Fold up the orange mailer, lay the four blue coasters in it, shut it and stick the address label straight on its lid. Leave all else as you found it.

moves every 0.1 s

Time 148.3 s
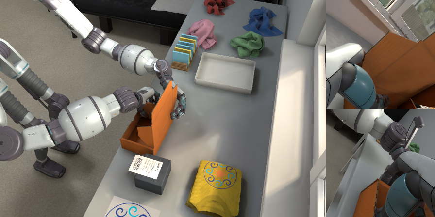C548 R484762484523597510546480586045t521521653i530586655m506587654e365712398 L506752470464524410407500537030t521467653i530417655m506416655e407747593

R501508502508500497500t501507499i500498499m500499500 L505493510509501496500
R501506502506500498500 L504498510506500497500
Rt500506500i500497500m500498500 L503500506503500499500
R500501500501500499500m500497500
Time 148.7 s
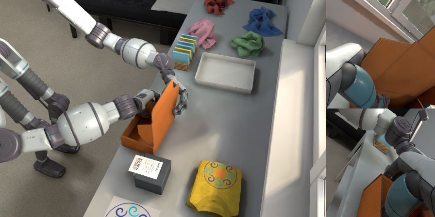C548 R484765485526595518545471584038t521527653i530584654m506586654e362716400 L508751474465534413407500538030t521467653i530417655m506416655e411743599

Ri500497500
Rt500505499i500496499m500495499
Rt500507499i500494499m500494499 L500500501
R500501500t501508499 L502500505502500499500
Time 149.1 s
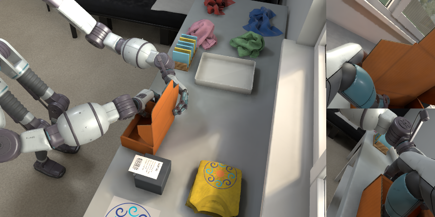C548 R484765485526595518545471584034t521529653i530581654m506584654e361716400 L508750474464534413408500538030t521467653i530417655m506416655e411743599

R500501501t501508499i500495499m500495499 L503500509503500498500
R500502501t501508499i500495499m500495499 L503499507503500499500e505495509
R500502501498500501500t501509499i499494499m500494499 Le503496505
R500501501496500502500t501509498i499494499 L500500500500500500500
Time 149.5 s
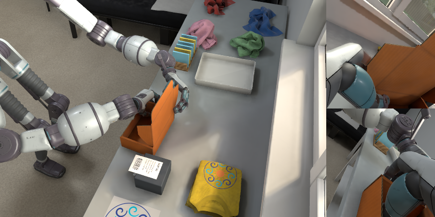C548 R484765486526595517545472585027t521533653i530578654m505581654e362716400 L509750477465538414407500538030t521467653i530417655m506416655e413742602

R501501502494500503500t501510497i500492498m501493498
R501501502493500503500t501512497i500491498m501493498 L500501500
R501501503492500503500t501513497
R501501503491500504500t501513497i500492498m500494498
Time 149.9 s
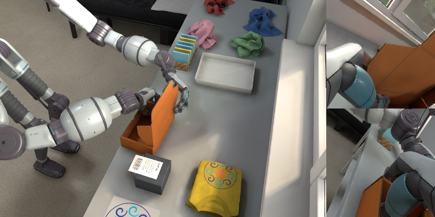C548 R484765486522597508546482587023t521534652i530576654m506579654e366713400 L509750477465537414407500538030t521467653i530417655m506416655e413742602

R501500502491501504500t502514497i500491498m500494498
R501501502492501503500t502516496i500491497m500494498
R501501501493500503500t502517496i500491497m500494498
R501501501495500502500t502518496i499490497m500493499
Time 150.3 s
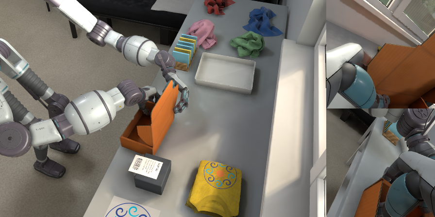C548 R484765487517598497547495588020t521535652i530574653m506577653e372710402 L509750477465537414407500538030t521467653i530417655m506416655e413742602

R501502501497500502500t502519495i499490497m500493498
R500502500498500501500t502520494i499489496
hold
Rt502522494i500488497m500493498
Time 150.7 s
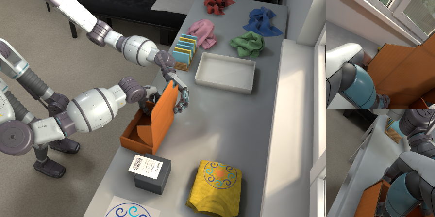C548 R484765487516599493547498588019t521535653i529573653m506576653e373710402 L509750477465537414407500538030t521467653i530417655m506416655e413742602

hold
Rt503523493i500487496m501492498
Rt502523493i500485495m501491498
Rt502523493i500486495m501492498
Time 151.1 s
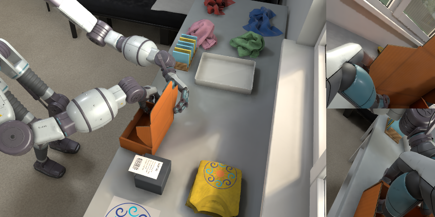C548 R484765487516599493547498588007t522543651i530569652m506571653e373710402 L509750477465537414407500538030t521467653i530417655m506416655e413742602

Rt502521493i500487495m500493498
Rt502521492i499486495m500492497
R500500499502501499500t501511497i499493498m500496499 L501500499t500503500i500497500m500497500
R499500497507502497500t500500499i500500499m501500500 L503500498500501500500t500507500i500493500m500493500
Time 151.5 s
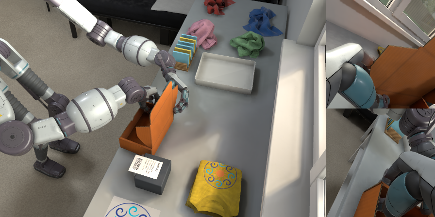C548 R484765487516599494548497588005t522544652i529568653m506570653e373710402 L509750477465537414407500538031t521468653i530416655m506416655e413742601

R499500495511503495500t500499500i501501500m500501500 L504499497t500510500i500490500m500490500
R500500495512502495500 L504499497500502500500t500508500i500492500
R501500496512501495500t501500500i500501500m500501500e482507494 L503499497
R501500498512500494500t500500499m500501499 L504498498500501500500
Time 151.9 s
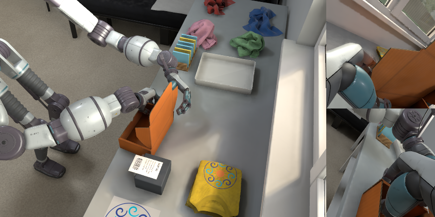C548 R484765486523597510549480585009t522541652i530569653m506572654e365713400 L510750476463537415408500540050t521477653i530406655m506406655e415741599

R501500498509500495500t500496500i500506500m500506500 L503499498500501500500
R500501498505500498500t500490501i500513501m500512500
Rt500489501
Rt500494501i500508501m500506501
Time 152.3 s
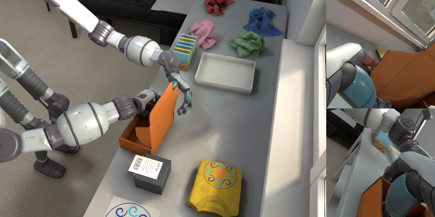C548 R485765485527595518548471583028t522533652i530580654m506582653e361716399 L511750475462537415409500541051t521478653i530406655m506406655e416740599

Rt500499501i500503501
Rt500506501i500498501m500497501
R500501501m500496500
Rt500506500i500495500m500495500
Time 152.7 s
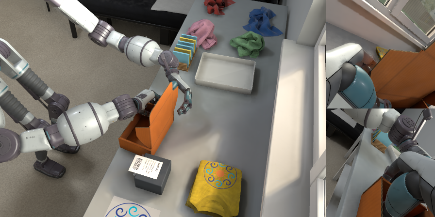C548 R485765485527595518548471583025t522536653i530581655m506582655e361716399 L511750475462537415409500541051t521478653i530406655m506406655e416740599

R500501501499500500500t500505500i500494500m500495500
R500501501497500501500t500505500i500494500m500495500
R501501502495500502500t500504500i500495500m500495500
R501500502493500503500t500505500i500494500m500495500
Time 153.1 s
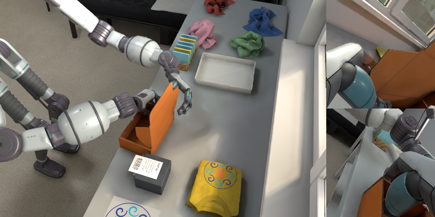C548 R485766486525596514548475584014t522541654i530575655m506576654e363715400 L511750475462537415409500541051t521478653i530406655m506406655e416740599

R501500503492500504500t500505500i500494500m500495500
R501499503491500504500t500502500i500494500m500495500
R502499503491500504500t500500499i500494500m499500500
R501500503491500504500t500507498i500496499m500498499
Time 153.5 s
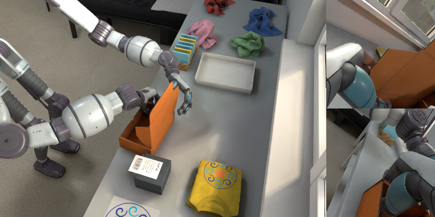C548 R485766486520598502549488586008t521542654i530569655m506572655e369712401 L511750475462537415409500541051t521478653i530406655m506406655e416740599

R501500502491500504500t502519494i499490496m500495498
R501499501492500504500t503530489i499485492m501491496
R501499502493500503500t504530488i499482492m500491496
R501499502495500502500t504530488i499481492m500491496
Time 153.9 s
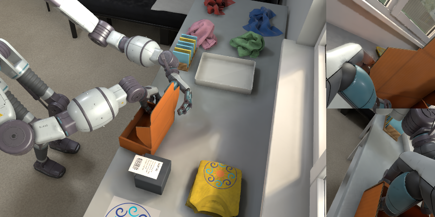C548 R485765487515598491550501587004t521545653i530568655m506571654e375709403 L511750475462537415409500541051t521478653i530406655m506406655e416740599

R500500501497500502500
hold
hold
hold
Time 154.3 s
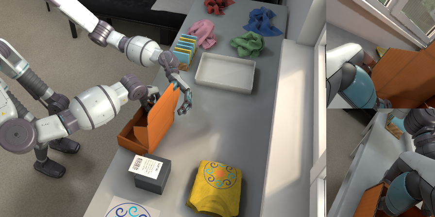C548 R485765487513598488550504587004t521545653i528569655m505570654e376709404 L511750475462537415409500541051t521478653i530406655m506406655e416740599

R500500500501500499500 L502505497500504500500
R500501500502500498500 L503509494500507500500
R500502499502500498500 L503510495500506500500
R500501499502500499500 L502509498
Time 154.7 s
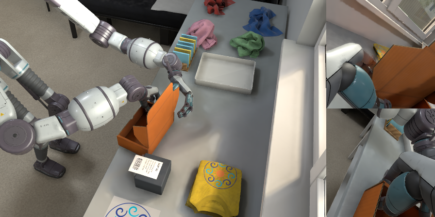C548 R486766487515598491550501587004t521545653i528569655m505570654e375709403 L512752474456537418412500547051t522478653i530406655m506406655e418739594

R499500499502500499500 L500508500
L499507501
L499506500t495500500
Lt493501500
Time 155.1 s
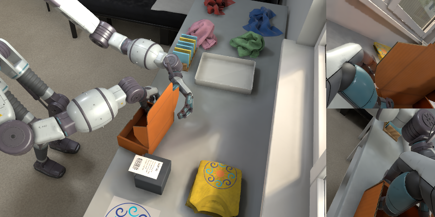C548 R485766487516598492550499587004t521546653i528569655m505570654e374710403 L512754474456537418412500547051t527478654i530406655m506406655e418739594

Lt491501500
Lt490501499
Rt502522492i501485494m501494497 L500505500t489501499
Rt501508498i500495498m500498499 L500507500t488501499
Rt500499500i499500500m500501500 L499509500t487501499
Ri499501500 L499512500t486501499
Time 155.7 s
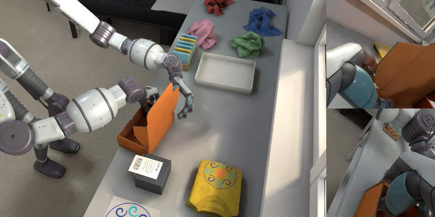C548 R485766487516598492550499587007t521544654i528570655m505572655e374710403 L512754474456537418412499547051t527478653i530406655m506406655e418739593

R500501500t500499500 L499513500t485501499
Ri500501500m500501500 L500514500t483501499
Rt500498500i500503500m500503500 L500514500t482501499
Rt501495499i500507499m500506499 Lt480501499
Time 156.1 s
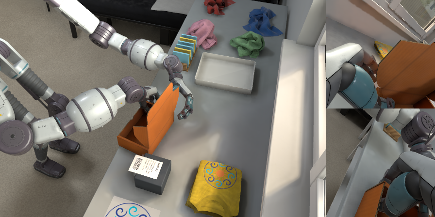C548 R485766487516598492550499587011t521542654i528573655m505574654e374710403 L512755474455536418412498547052t529478653i530406655m506406655e419739593

Ri501506499m500505500 Lt478501498
Rt501498500i501503500m500502500 Lt476500498
Lt475500497
Ri501499500 Lt473500497
Lt472500497
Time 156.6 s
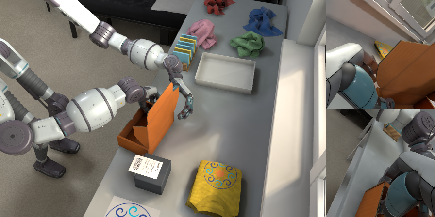C548 R485766487516598492550499587017t521539653i529577655m505577654e373710403 L512755474455536418412498547052t528478653i530406655m506406655e419739593

Lt471500497
Lt471499496
R503502499 Lt470499496
R504502499
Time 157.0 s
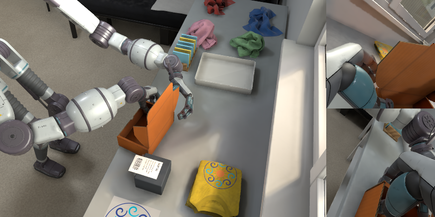C548 R485766487516598492550499587017t522539653i530576654m505577654e374710403 L512755474455536418412498547052t526478653i530406655m506406655e419739593

Lt470499496
Lt470499495
Lt470499495
Lt470499495
Lt470499495
